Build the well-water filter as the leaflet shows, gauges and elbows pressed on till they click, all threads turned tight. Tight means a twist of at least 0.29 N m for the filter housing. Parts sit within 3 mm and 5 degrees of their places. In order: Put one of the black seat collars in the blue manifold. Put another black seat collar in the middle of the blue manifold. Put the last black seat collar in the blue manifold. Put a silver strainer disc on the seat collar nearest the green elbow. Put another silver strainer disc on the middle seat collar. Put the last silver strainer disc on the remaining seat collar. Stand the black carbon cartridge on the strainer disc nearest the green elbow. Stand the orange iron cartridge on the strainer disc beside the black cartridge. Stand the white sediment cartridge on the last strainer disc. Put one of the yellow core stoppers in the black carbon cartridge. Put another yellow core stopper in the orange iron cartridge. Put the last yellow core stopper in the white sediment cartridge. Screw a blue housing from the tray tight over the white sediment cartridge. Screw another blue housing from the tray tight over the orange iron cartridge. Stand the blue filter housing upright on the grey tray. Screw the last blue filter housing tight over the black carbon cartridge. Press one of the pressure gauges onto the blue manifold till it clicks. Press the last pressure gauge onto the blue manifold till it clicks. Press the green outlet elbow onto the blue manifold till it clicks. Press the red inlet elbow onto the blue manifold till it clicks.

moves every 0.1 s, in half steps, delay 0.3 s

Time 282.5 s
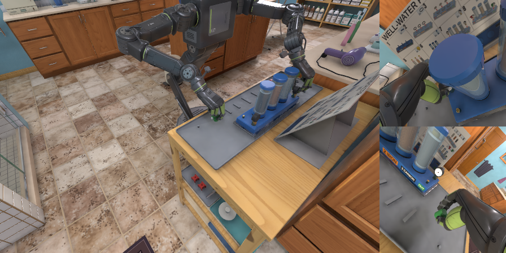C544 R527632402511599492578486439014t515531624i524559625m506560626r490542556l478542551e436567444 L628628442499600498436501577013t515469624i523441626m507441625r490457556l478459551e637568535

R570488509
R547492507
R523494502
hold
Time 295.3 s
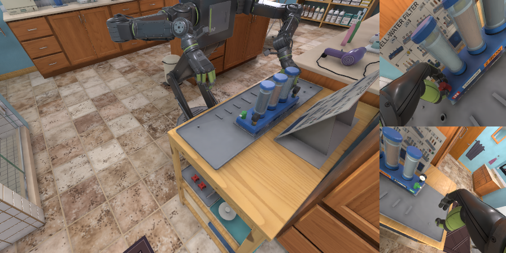C544 R509599410502600497562497421028t515525625i523568625m506569625r490540566l478539560e422557458 L619633453505600493462508592013t515469624i524440625m505442625r490457556l478458551e642570546

L501498504500494500500
L500502502
L500506502
L500510502
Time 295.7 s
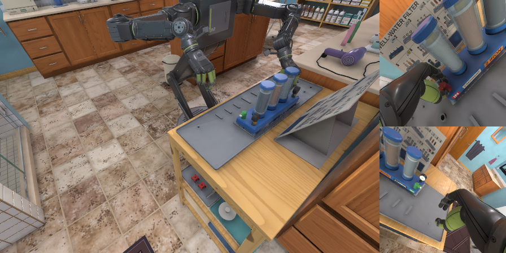C544 R509599410502600497562497421028t515525625i523568625m506569625r490540566l478539560e422557458 L619633453505600493459508591013t515469624i524440625m505442625r490457556l478458551e642571546

L500516502t502475490i498511495m500514493
L500524502t502472488i497512495m500515492e497508497
L500530502t503469486i497513495m499516492e497510497
L501528504t503467485m499517492e497510497
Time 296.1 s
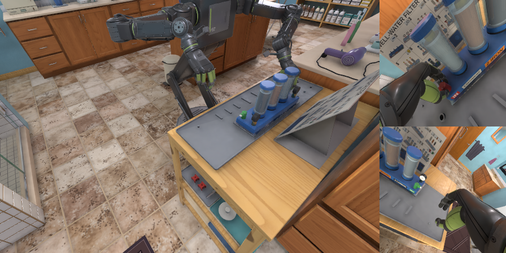C544 R508599411502600497562497421028t515525625i523568625m506569625r490540566l478539560e422557457 L619634453505600493459509591013t515469624i524441625m506442625r490457556l478458551e642572545

Lt505467486i498514495m500516493
L503526503
hold
L500524502t503469487i498513495m498515493
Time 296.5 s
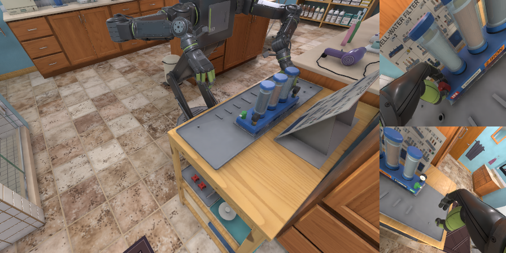C544 R508599411502600497562497421028t515525625i523568625m506569625r490540566l478539560e422558457 L619634453506600492459510591013t515469624i524441625m508442625r490457556l478458551e642571545

L501514504t503472489i498511496m499513494
L501502504t503475491i498510496m499512495
L501494504t502477492i497509496m500511495
L499486504t502478493i498509497
Lt502479493i498509497m500511495
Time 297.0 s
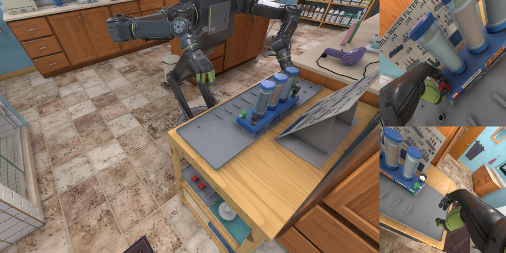C544 R508599411502600497562497421028t515525625i523568625m506569625r490540566l478539560e422558458 L619634453505600493459509591013t515469624i524441625m506442625r490457556l478458551e642571545

Lt502480493m499511495
L499488502i498509497
Lt501481494
Lt501486496i499507498m500508496
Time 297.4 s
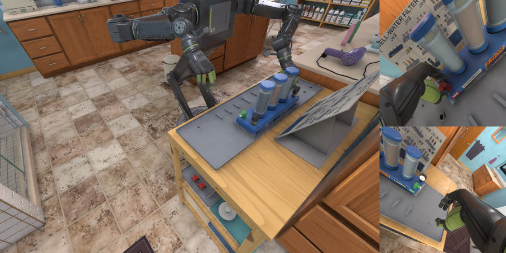C544 R509599410502600498562497421028t515525625i523568625m506569625r490540566l478539560e422558458 L619634453505600494459508591014t516469624i524440625m507442626r490457556l478458551e642571545

Lt500495499i500502499m500503499
L500488502498502500500t500501500i500499500m500499500
L499490504t500503500i500497500m500497500
Lt500504499i500494500m500495499
L499498506t500505499i500493500m500490499r500502504l501502503
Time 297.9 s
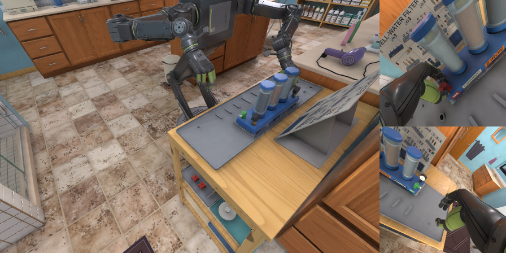C544 R509599410502600497562497421028t515525625i523568625m506569625r490540566l478539560e422557458 L619633453505600493459508591015t515470625i524440625m506441626r490457556l478458551e642570546

L501492504t500502500r500501503l500501503
L501474504i499498500m500496500r500502506l500502505
L502454510r500501504l500501503
L505444538500494500500m500501500r500500504e512462524
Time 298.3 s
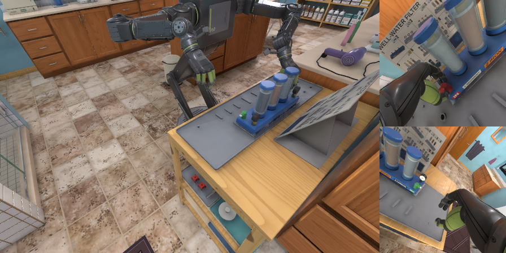C544 R509599410502600497562497421028t515525625i523568625m506569625r490540566l478539560e422558458 L618631453505600493460509591029t515475624i524432625m506432625r490458559l478459553e642570546

L510440566502488501500r500500502l501500502e520460549
L514442581503486503500r500500502
L516444589503486503500r500500502
L516446591505484503500r500500502l500500502
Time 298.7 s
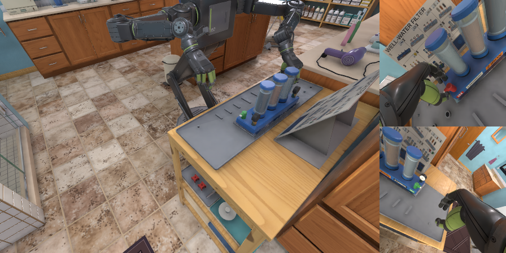C544 R509599410502600498562497421028t515525625i523568625m506569625r490540566l478539560e422558458 L619622459505600493457509590029t515475624i523432625m506431625r490459563l478460556e645563552

L516446589505484503500r500501501
L515448585503486503500r500501501
L515452579503486503500e500472568
L511462563502488501500
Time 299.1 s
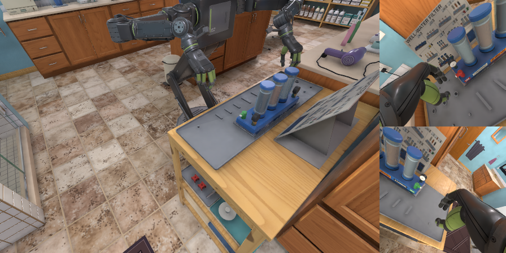C544 R509599411502600497562497421028t515525625i523568625m506569625r490540566l478539560e422558457 L622609477503600495447506584028t515475624i523432625m506431625r490459566l479461559e648557568

L507476544502492501500
L503488522
hold
hold
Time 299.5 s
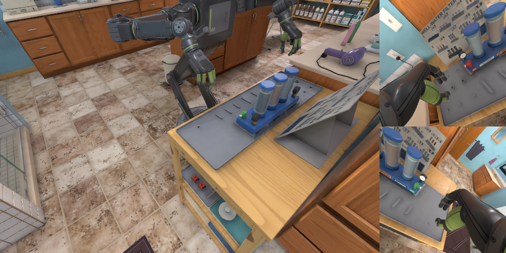C544 R509599411502600497562497421028t515525625i523568625m506569625r490540566l478539560e422558457 L625600492502600496439504579028t515475624i523432625m506431625r490460566l478461560e648553581

hold
hold
hold
hold
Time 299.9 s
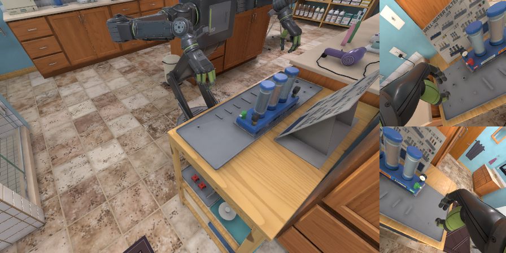C544 R509599410502600497562497421028t515525625i523568625m506569625r490540566l478539560e422558457 L625599494502600497438503579028t515475624i523432625m506431625r490460566l478461560e648553581

hold
hold
hold
hold
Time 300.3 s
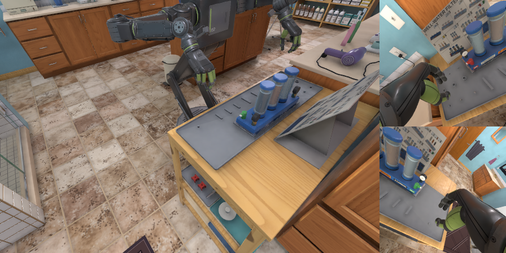C544 R509599411502600497562497421028t515525625i523568625m506569625r490540566l478539560e422558457 L625599494502600497438503579028t515475624i523432625m506431625r490460566l478461560e648553581

hold
hold
hold
hold
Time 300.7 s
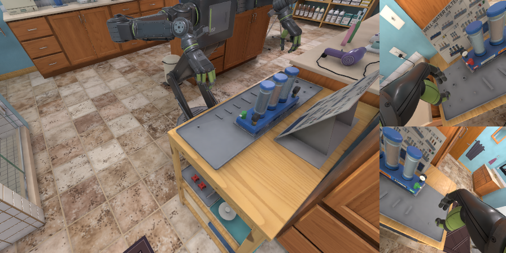C544 R509599411502600497562497421028t515525625i523568625m506569625r490540566l478539560e422558457 L625599494502600497438503579028t515475624i523432625m506431625r490460566l478461560e648553581

done
